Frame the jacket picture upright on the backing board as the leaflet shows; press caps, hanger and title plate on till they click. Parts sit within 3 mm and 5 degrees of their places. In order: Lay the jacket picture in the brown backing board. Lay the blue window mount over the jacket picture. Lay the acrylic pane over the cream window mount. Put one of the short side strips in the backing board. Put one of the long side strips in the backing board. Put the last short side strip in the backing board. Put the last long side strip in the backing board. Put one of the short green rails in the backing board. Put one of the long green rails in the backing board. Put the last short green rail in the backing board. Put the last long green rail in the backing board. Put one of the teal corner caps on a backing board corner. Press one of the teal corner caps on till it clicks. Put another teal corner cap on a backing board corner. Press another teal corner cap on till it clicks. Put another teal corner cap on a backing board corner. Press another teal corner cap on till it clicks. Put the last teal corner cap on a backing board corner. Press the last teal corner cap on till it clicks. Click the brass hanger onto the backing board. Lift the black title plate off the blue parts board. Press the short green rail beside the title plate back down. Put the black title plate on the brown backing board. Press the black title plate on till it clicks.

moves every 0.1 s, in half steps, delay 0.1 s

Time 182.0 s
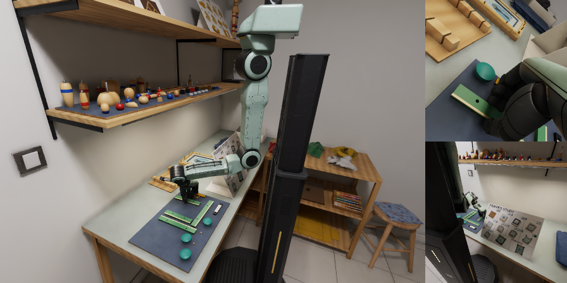C522 R469678474500600499537501593021t519534649i531575650m508574650r487549576e545603460

R502504502r500500497
R502494502r500501497
R502480502
R498462510500502500500t501513497r500501497
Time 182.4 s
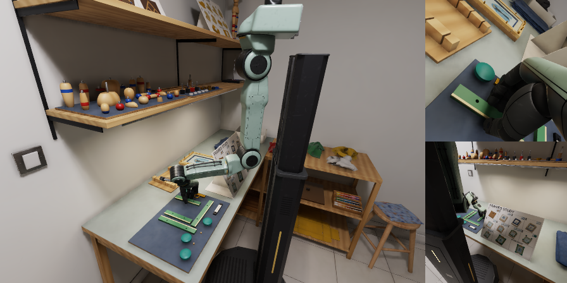C522 R470678474500600499537501593021t519534649i531575650m508574650r487549572e545603460

R493454524500506500500
R484462547502516500500i499494498r500501497
R476472569502524500500
R469482587500528500500
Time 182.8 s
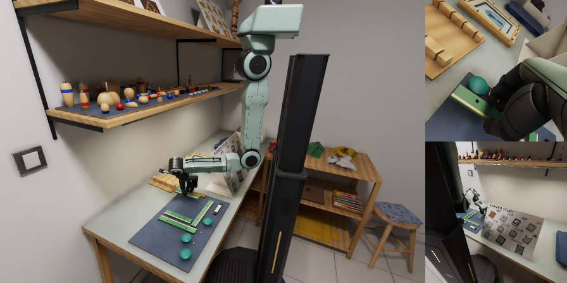C522 R468669480500600500543500590021t519534649i531575650m508574650r487550569e544603459

R468488601500532500500
R472488609502536498500
R478488613502538498500
R486488614502538500500
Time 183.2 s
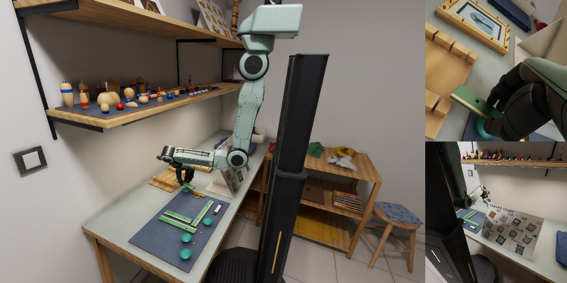C522 R461666501500600498563501577021t519534649i531575650m508574650r487551568e530603461

R494488614504540500500
R502486614504540500500
R510486614502538498500
R520488613502538498500
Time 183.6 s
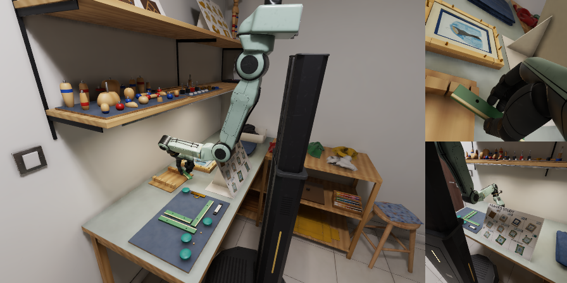C522 R459663526500600499583501555021t519534649i531575650m508574650r487551568e514599470

R530490611502536500500
R540494610502534500500
R546498606502534500500
R557502598502534500500
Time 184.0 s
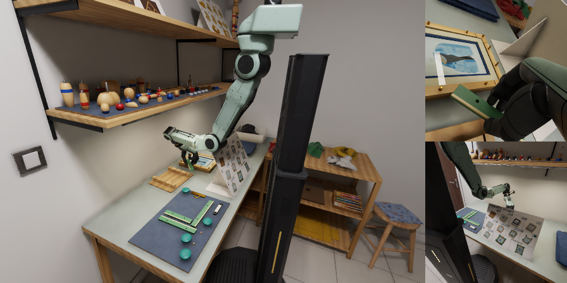C522 R465661551500600499595501530021t519534649i531575650m508574650r487551568e505593486

R567504588502536500500
R578502571502540500500
R584498553502542500500
R585496533502540498500
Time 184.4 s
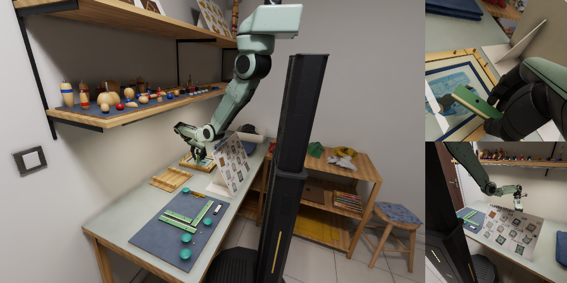C522 R480662571499600499600501502021t519534649i531575650m508574650r487551568e504586502

R579494521502538498500
R572498509500534498500
R562502504500528498500
R550510500500524498500
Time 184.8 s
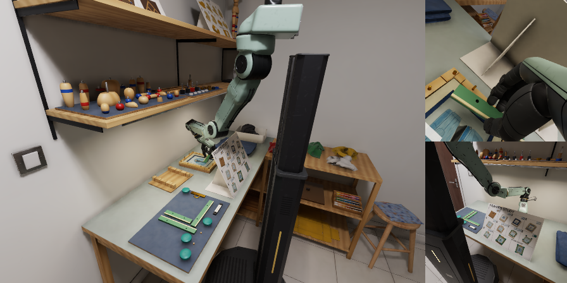C522 R497661576499600500596501473021t519534649i531575650m508574650r487551568e510585508

R536518497500518498500
R522520499500510500500
R510516500500504500500
R502510500
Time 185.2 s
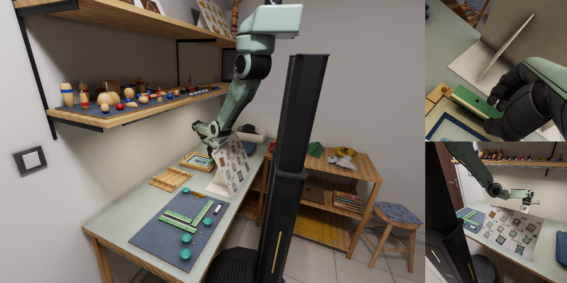C522 R506664576500600500591500460021t519534649i531575650m508574650r487551568e513585510

hold
hold
hold
hold
R502502498
